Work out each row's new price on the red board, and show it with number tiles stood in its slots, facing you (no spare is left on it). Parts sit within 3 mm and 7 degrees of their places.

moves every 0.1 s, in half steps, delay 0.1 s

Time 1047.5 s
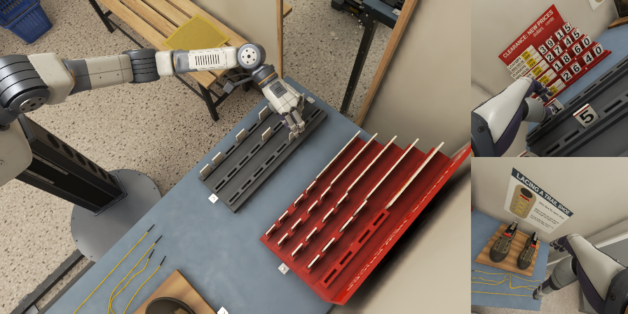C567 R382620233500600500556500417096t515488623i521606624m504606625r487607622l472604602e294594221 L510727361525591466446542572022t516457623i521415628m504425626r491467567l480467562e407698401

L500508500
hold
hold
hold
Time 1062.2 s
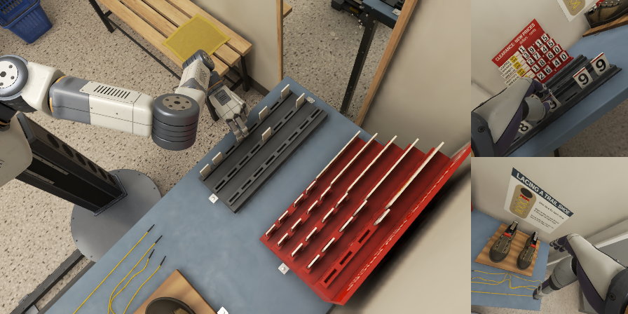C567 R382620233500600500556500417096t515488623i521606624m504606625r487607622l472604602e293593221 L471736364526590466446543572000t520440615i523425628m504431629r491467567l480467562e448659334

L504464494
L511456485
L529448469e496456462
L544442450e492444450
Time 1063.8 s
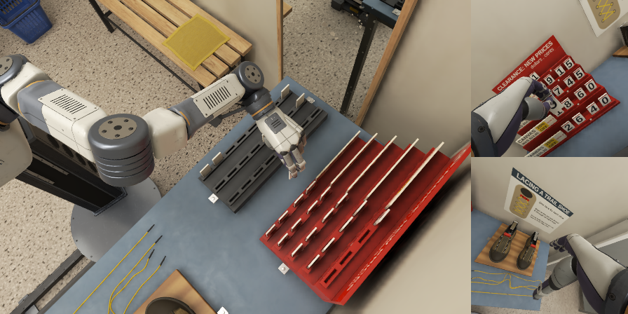C567 R382620233500600500556500417096t515488623i521606624m504606625r487607622l472604602e293593221 L511695318525591466446542572000t520439615i523425628m504431629r491467567l480467562e436626305

L565460425e494494492
L567462425e498498498
L567466425e502506502
L567470423e508508510
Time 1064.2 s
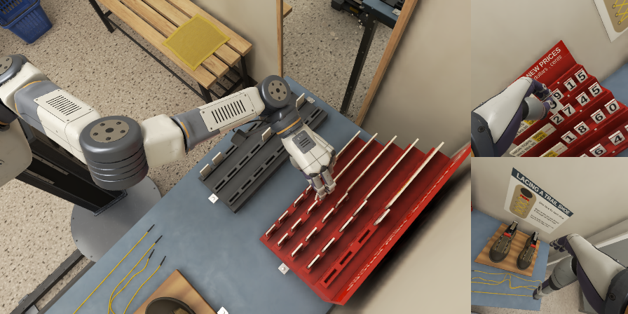C567 R382620233500600500556500417096t515488623i521606624m504606625r487607622l472604602e293593221 L523687304525591466446542573000t520439615i523425628m504431629r491467567l480467562e435626304

R500500500 L565478427
L563484431
L551496444
L538506460
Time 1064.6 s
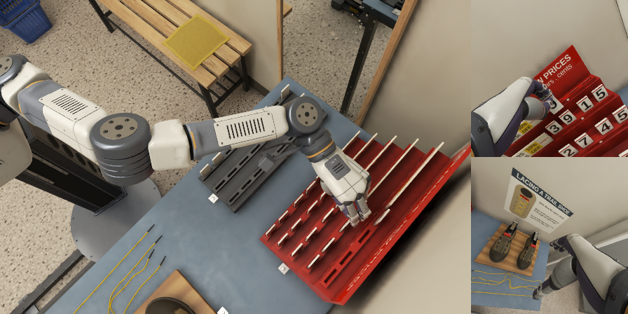C567 R382620233500600500556500417096t515488623i521606624m504606625r487607622l472604602e293593221 L538682286525591466446542573000t520439615i523425628m504431629r491467567l480467562e439631308

L523512477
L512514489
L506510498
hold
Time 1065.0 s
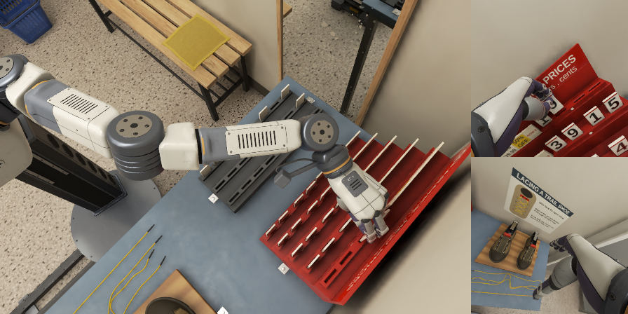C567 R382620233500600500556500417096t515488623i521606624m504606625r487607622l472604602e293593221 L542684281525591466446542572000t520439615i523425628m504431629r491467567l480467562e441635311

hold
hold
hold
hold
L500504498502504502500
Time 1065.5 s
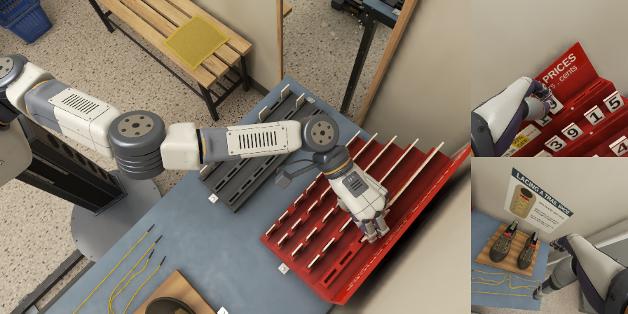C567 R382620233500600500556500417096t515488623i521606624m504606625r487607622l472604602e293593221 L543684281526591466446543572000t520439615i523425628m504431629r491467567l480467562e441635311

L500506498504506504500
L500508500
L500510502500502502500
L500510500
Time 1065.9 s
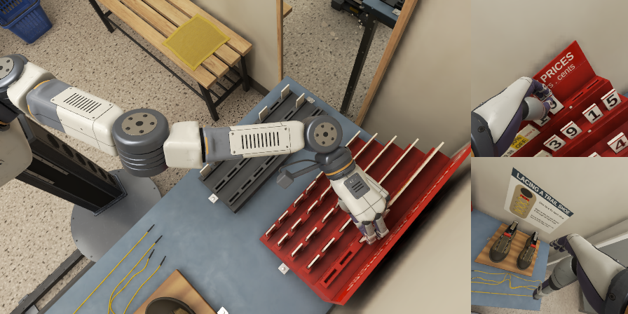C567 R382620233500600500556500417096t515488623i521606624m504606625r487607622l472604602e293593221 L542686281523592467447540575000t520439615i523425628m504431629r491467567l480467562e442637313

L500510500
L500512500
L500512500
L500510500
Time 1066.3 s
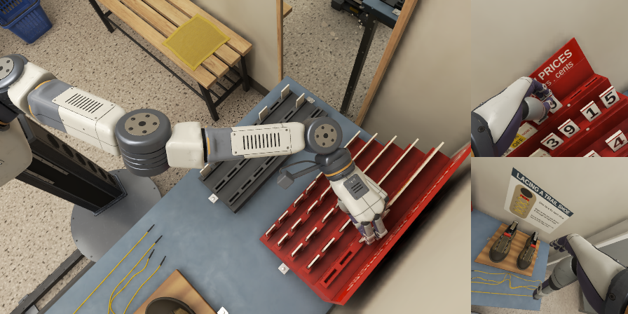C567 R382620233500600500556500417096t515488623i521606624m504606625r487607622l472604602e293593221 L542688281522592467447540575000t520439615i523425628m504431629r491467567l480467562e442638313

L500506500
L500504500
hold
hold
hold
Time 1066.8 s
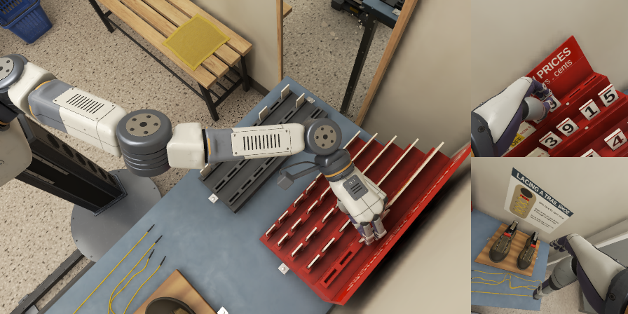C567 R382620233500600500556500417096t515488623i521606624m504606625r487607622l472604602e293593221 L542689281523591466447540575000t520439615i523425628m504431629r491467567l480467562e442639313

hold
Lt498510505i498497499m500497500
Lt498511506
Lt498512506m500497500
Lt498512505i499498500m500497500
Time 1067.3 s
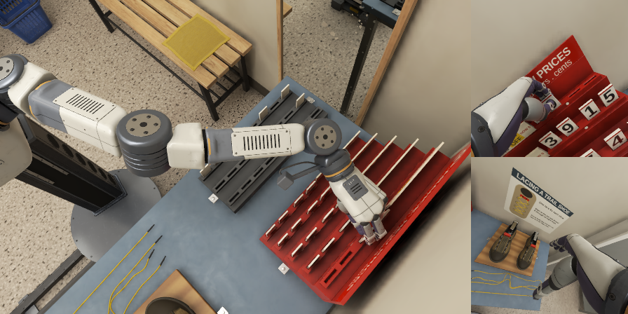C567 R382620233500600500556500417096t515488623i521606624m504606625r487607622l472604602e293593221 L542689281522592467447540575008t518449620i521422628m504429629r491467567l480467562e442639313

Lt498509503i500498499m500497499
Lt498506502i500498499
Lt499502500m500497499
Li500501499
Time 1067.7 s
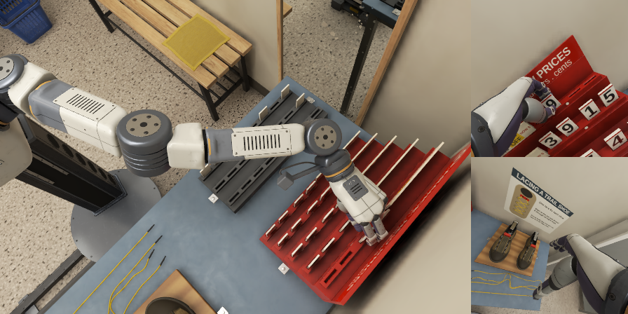C567 R382620233500600500556500417096t515488623i521606624m504606625r487607622l472604602e293593221 L542689281522592467447540575019t516457623i521420627m504426628r491467567l480467562e442639313

Lm500497499
Lt500499500i500503499
Li500503499
Lm500500499
L500498500
L500486500m500501499
L500474500m500501499
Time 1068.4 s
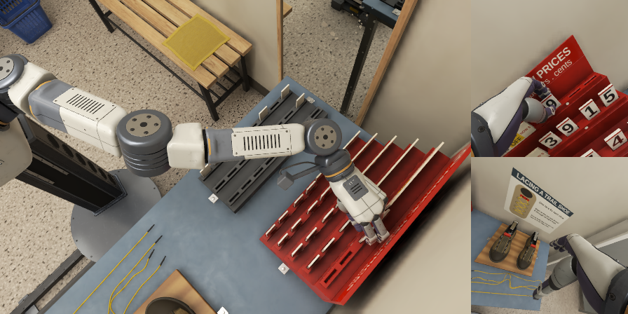C567 R382620233500600500556500417096t515488623i521606624m504606625r487607622l472604602e293593221 L542689281522592467447540575017t516456623i521425625m504423626r491467567l480467562e442638313

L496466502m500501499e496470496
L486470511
L465482526
L444500543
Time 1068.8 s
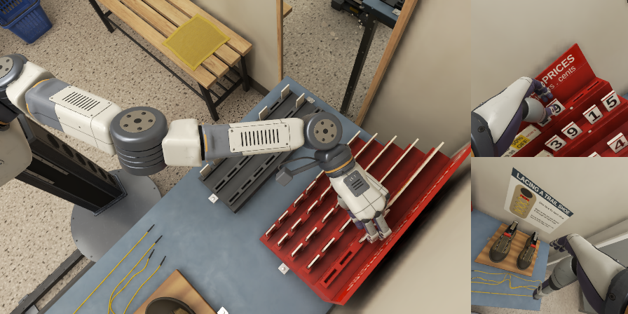C567 R382620233500600500556500417096t515488623i521606624m504606625r487607622l472604602e293593221 L541683282523591466447540574017t516456623i521425625m504424625r491467567l480467562e441634312

L426514553
L415526560e466470459
L413532562500500500500e470476467
L415538562e479486477
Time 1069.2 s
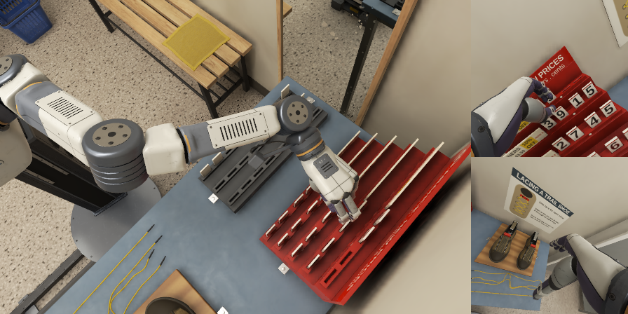C567 R382620233500600500556500417096t515488623i521606624m504606625r487607622l472604602e293593221 L527685293523591466447541574017t516456623i521425625m504425625r491467567l480467562e434627302

L415540562e483496481
L415542562500500502500e489498488
L417542560e494502492
L417544562500500500500e500512496
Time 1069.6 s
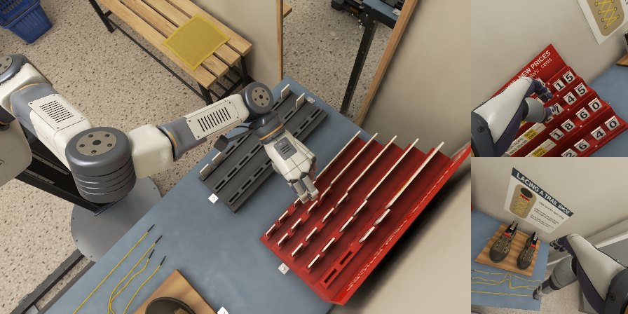C567 R382620233500600500556500417096t515488623i521606624m504606625r487607622l472604602e293593221 L507693307524591466447542574017t516456623i521425625m504425625r491467567l480467562e430625298

L417546562e504520498
L417546562e510524506
L417548562500498502500e515526511
L419550560e519534515
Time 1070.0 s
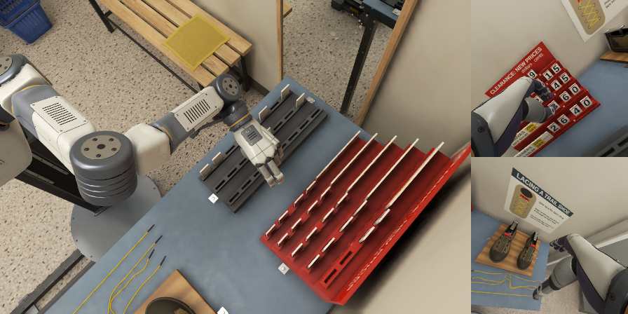C567 R382620233500600500556500417096t515488623i521606624m504606625r487607622l472604602e293594221 L490702320525591466447542573017t516456623i521425625m504425625r491467567l480467562e432629298

L419550560e523542521
L419552560500500500500e525550525
L419552560e528558533
L421554558e528564541
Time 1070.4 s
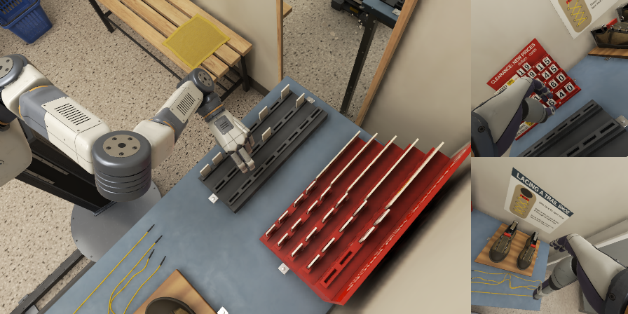C567 R382620233500600500556500417096t515488623i521606624m504606625r487607622l472604602e293593221 L473713332526591467446542573017t516456623i521425625m504425625r491467567l480467562e436639303

L423558558e532556553
L428558553e539536574
L446554541e535522570
L465550526e522524553
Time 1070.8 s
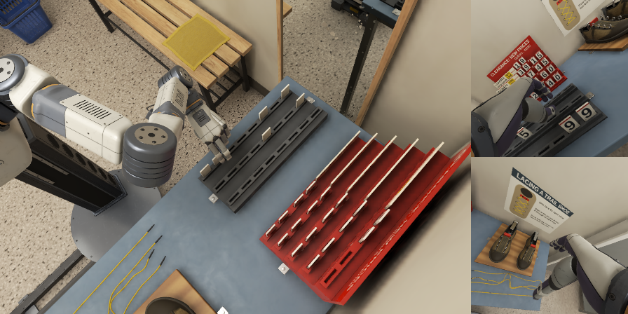C567 R382620233500600500556500417096t515488623i521606624m504606625r487607622l472604602e293593221 L458723342526591467446542573017t516456623i521425625m504425625r491467567l480467562e442646313

L483546513e512526534
L494542502e505524520
L500534500e501524512
L500520500
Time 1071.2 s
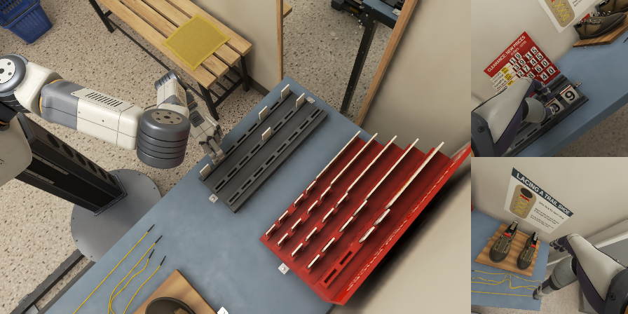C567 R382620233500600500556500417096t515488623i521606624m504606625r487607622l472604602e293593221 L454734345525591466446542573017t516456623i521425625m504425625r491467567l480467562e445653322

L500510500
hold
hold
hold
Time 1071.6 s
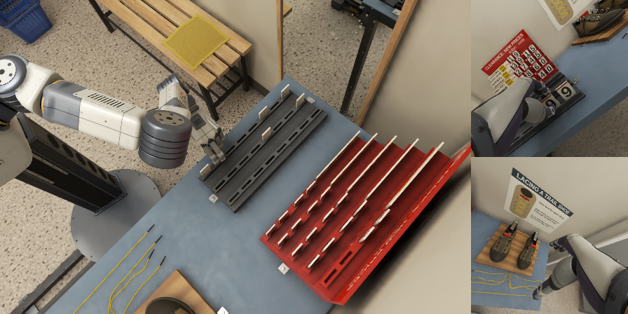C567 R382620233500600500556500417096t515488623i521606624m504606625r487607622l472604602e293593221 L454736346525591466446542573017t516456623i521425625m504425625r491467567l480467562e445654322

Lt502488495i501502501m500503501
Lm499503501
Lt502489495i502502501
Lt502493496i501502501m500503501
Lt501495497i500502501
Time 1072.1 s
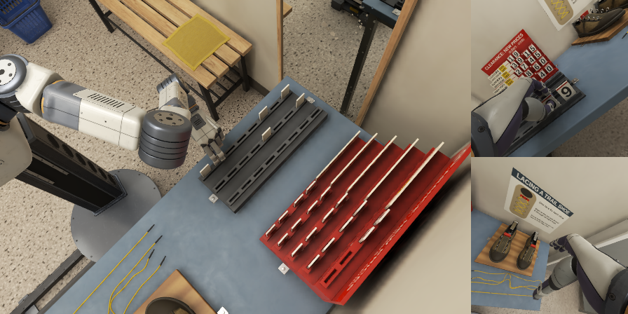C567 R382620233500600500556500417096t515488623i521606624m504606625r487607622l472604602e293593221 L454736346525591467446542573003t518445618i522426626m503427626r491467567l480467562e445654322

Li500502500
Lt501497498i500502501m500503501
Lt501495496i500502500
Li500503500
Lt501495496m500503500
hold
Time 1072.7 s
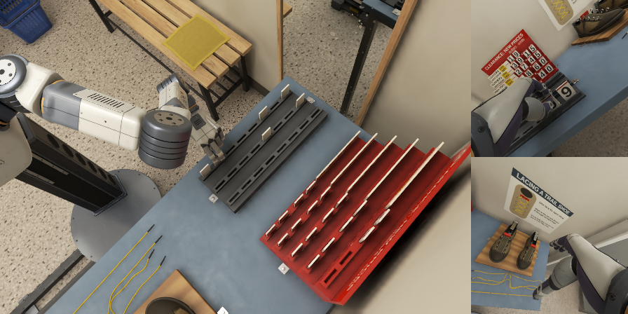C567 R382620233500600500556500417096t515488623i521606624m504606625r487607622l472604602e293593221 L454736346525591467446542573000t519440615i523427627m503431628r491467567l480467562e445654322

Lt501496499
L500498500t501496499
L500488500
L500474500
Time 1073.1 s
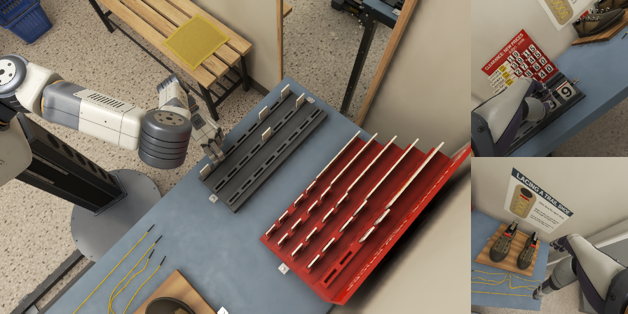C567 R382620233500600500556500417096t515488623i521606624m504606625r487607622l472604602e293593221 L454736346525591467446542573000t520440615i523427627m503431628r491467567l480467562e445653322

L506462494
L513454487
L531448469
Re500500500 L548442454e482428459
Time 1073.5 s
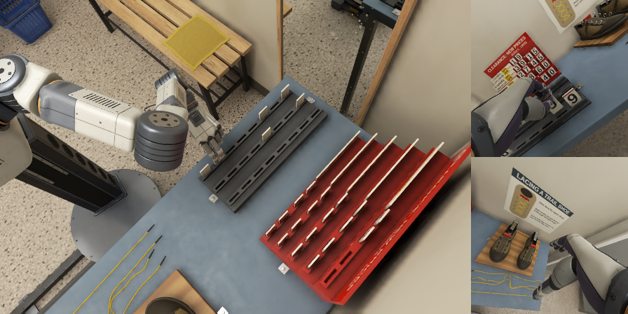C567 R382620233500600500556500417096t515488623i521606624m504606625r487607622l472604602e293593221 L455729344525591467446542573000t520440615i523427627m503431628r491467567l480467562e445648318

L559440443e476418457
L561442439
L565444437
L567448437
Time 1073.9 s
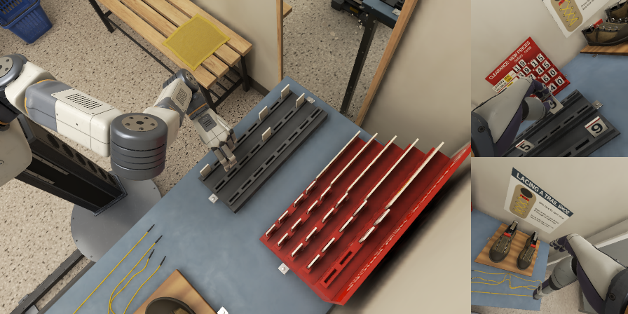C567 R382620233500600500556500417096t515488623i521606624m504606625r487607622l472604602e293593221 L466716333525591466446542573000t520440615i523427627m503431628r491467567l480467562e439633309

L569448435e464444468
L569450433e465448472
L567450435e467458475
L567452433e471466481
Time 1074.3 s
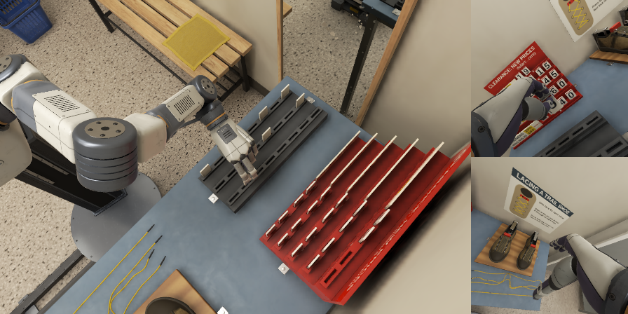C567 R382620233500600500556500417096t515488623i521606624m504606625r487607622l472604602e293593221 L483704318525591466446542573000t520440615i523427627m503431628r491467567l480467562e430619300

L569454435e475472485
L571456433e479480487
L571456431e483486489
L571458433e490490492
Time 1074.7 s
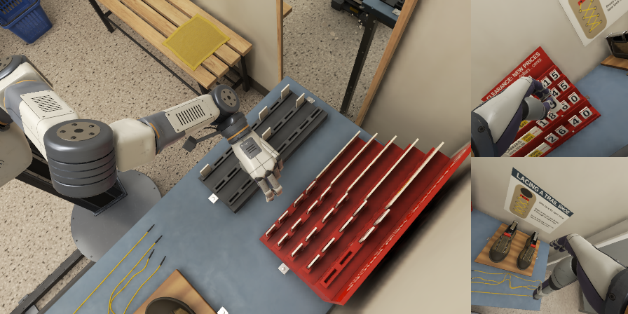C567 R382620233500600500556500417096t515488623i521606624m504606625r487607622l472604602e293593221 L497695304525591466446542573000t520440615i523427627m503431628r491467567l480467562e426614297

L569460433e496496496
L571462431498498498500e500500500
L573466431e506508504
L575470431e514518507
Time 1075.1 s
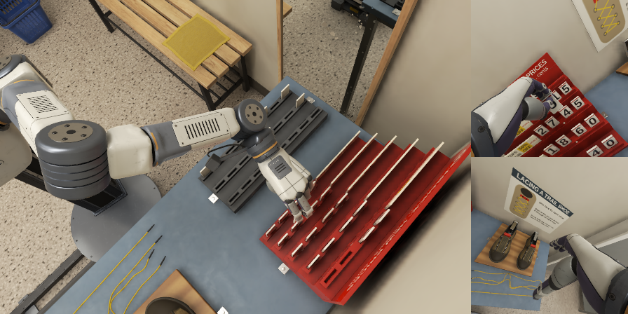C567 R382620233500600500556500417096t515488623i521606624m504606625r487607622l472604602e293593221 L510687291525591466446542573000t520440615i523427627m503431628r491467567l480467562e425614297

L573476433e518526509
L567484437e525532513
L554496450
L540506462
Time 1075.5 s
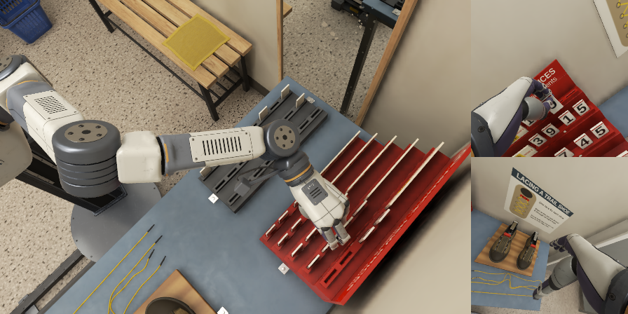C567 R382620233500600500556500417096t515488623i521606624m504606625r487607622l472604602e293593221 L527681275525591466446542573000t520440615i523427627m503431628r491467567l480467562e430620300

L525514479
L514514489
hold
hold
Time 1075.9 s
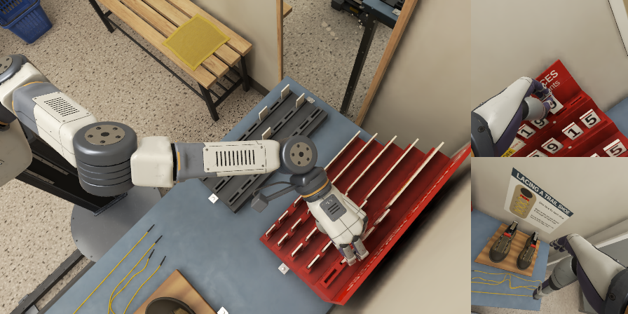C567 R382620233500600500556500417096t515488623i521606624m504606625r487607622l472604602e293593221 L532683270525591466445542572000t520440615i523427627m503431628r491467567l480467562e433625301

hold
hold
L500502500
L500506498504502502500
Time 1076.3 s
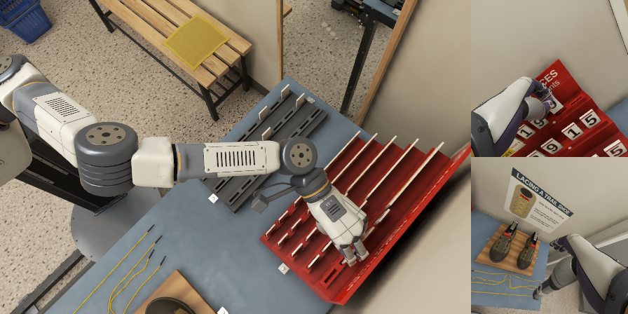C567 R382620233500600500556500417096t515488623i521606624m504606625r487607622l472604602e293593221 L532684270526590466445543572000t520440615i523427627m503431628r491467567l480467562e433625301

L500510498506502504500
L502510498
L502510500
L500510500
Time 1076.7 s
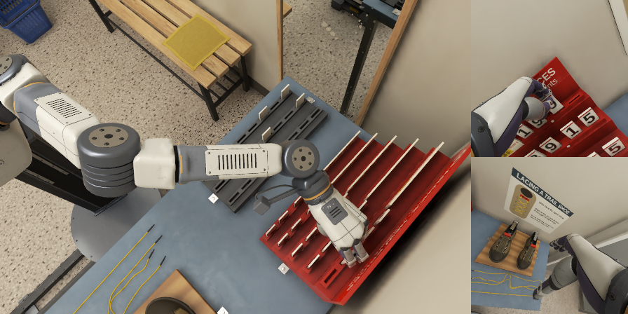C567 R382620233500600500556500417096t515488623i521606624m504606625r487607622l472604602e293593221 L532685270524592468445540574000t520440615i523427627m503431628r491467567l480467562e433626301

L500510500
L500512500
L500512500
L500510500
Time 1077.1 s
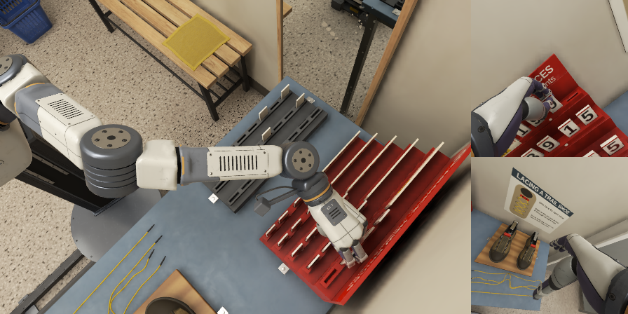C567 R382620233500600500556500417096t515488623i521606624m504606625r487607622l472604602e293593221 L532688270524592468445540574000t520440615i523427627m503431628r491467567l480467562e433628301

L500508500
hold
hold
hold
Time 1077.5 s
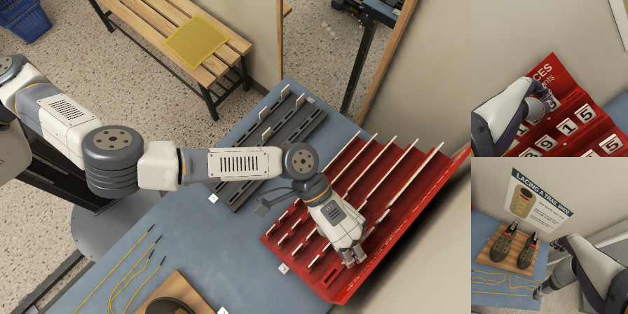C567 R382620233500600500556500417096t515488623i521606624m504606625r487607622l472604602e293593221 L532689270524592468445540574000t520440615i523427627m503431628r491467567l480467562e433629301

hold
L500502500
hold
L500504500
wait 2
Lt498510505i498497499m500497500
Lt497511506
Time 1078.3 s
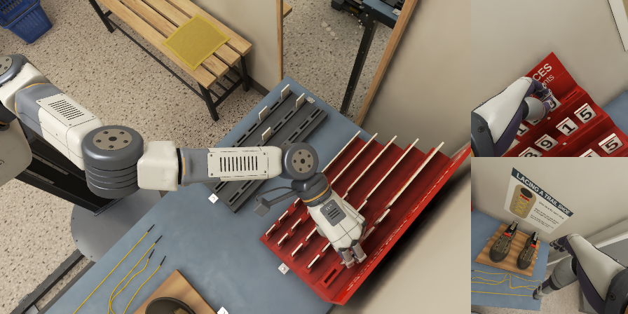C567 R382620233500600500556500417096t515488623i521606624m504606625r487607622l472604602e293593221 L532689270524592468446540574000t520439615i523426627m503431628r491467567l480467562e433629301

Lt497511506m500497500
Lt497512505i499498500m500497500
Lt498509503i500499499m500497499
L500498500t499506502m501497499
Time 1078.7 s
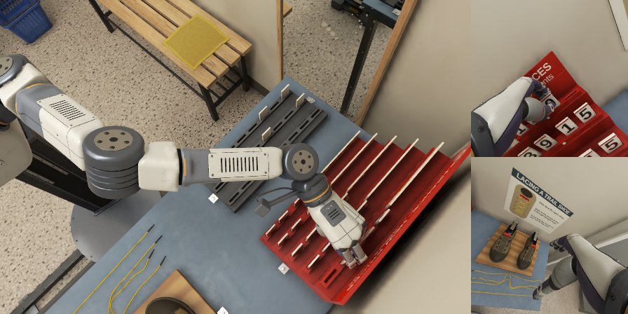C567 R382620233500600500556500417096t515488623i521606624m504606625r487607622l472604602e293593221 L532690270524592468445540574013t517453622i521423626m503427628r491467567l480467562e433629301

Li500501499
Li500502500m501497499
Lm500498499
Li500501500
Lt500499500m500501499
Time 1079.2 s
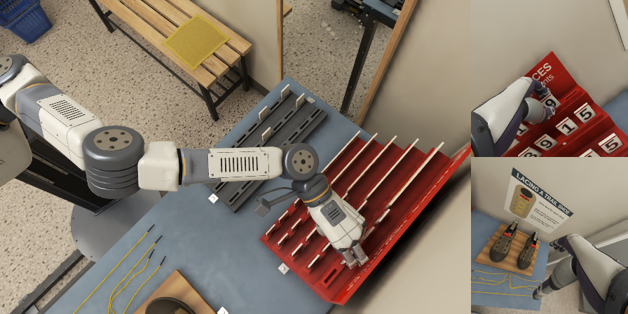C567 R382620233500600500556500417096t515488623i521606624m504606625r487607622l472604602e293593221 L532689270524592468445540574018t516457623i521425625m504424626r491467567l480467562e433629301

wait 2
Lm500501499
L500492500
L500480500e502484504
L498470502
L492466506
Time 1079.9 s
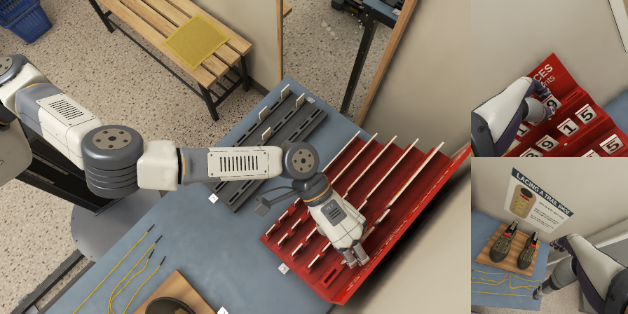C567 R382620233500600500556500417096t515488623i521606624m504606625r487607622l472604602e293593221 L532687270524592468446540574016t516456623i521425625m504425625r491467567l480467562e433626301

L477474517
L455490534
L434508551e469460479
L423520558e469462481
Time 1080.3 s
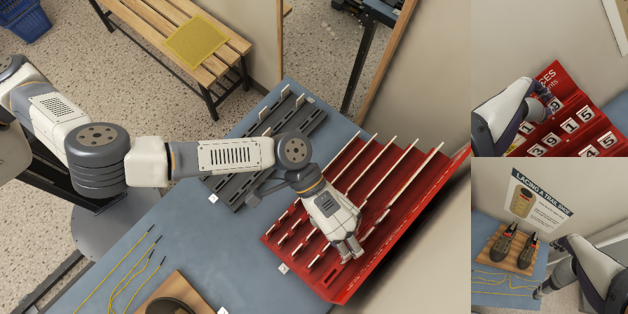C567 R382620233500600500556500417096t515488623i521606624m504606625r487607622l472604602e293593221 L527683274524592468445540574016t516457623i521425625m504425625r491467567l480467562e430621299

L417530562e473472483
L415536566e479480487
L417538566e486488491
L419540562e492496494
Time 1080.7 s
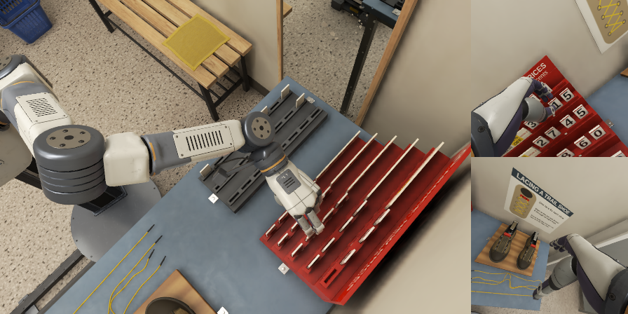C567 R382620233500600500556500417096t515488623i521606624m504606625r487607622l472604602e293593221 L508689289525592468445540573016t516457623i521425625m504425625r491467567l480467562e423614294

L417542562e496500496
L417542562498502500500e504508500
L417544564e510516502
L419546566e516522505
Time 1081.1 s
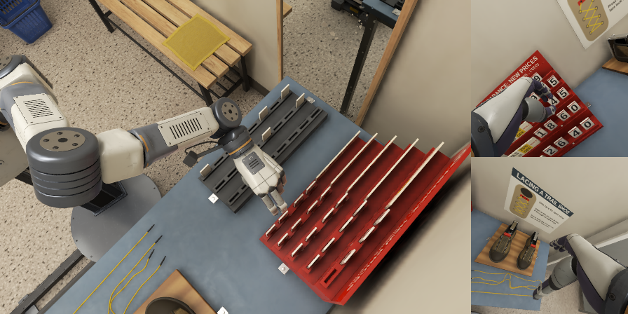C567 R382620233500600500556500417096t515488623i521606624m504606625r487607622l472604602e293593221 L493696300525591468446541573016t516457623i521425625m504425625r491467567l480467562e422614294

L421548564e523526511
L421548562498500502500e529532517
L421550562e533542519
L421550562498500500500e537552522
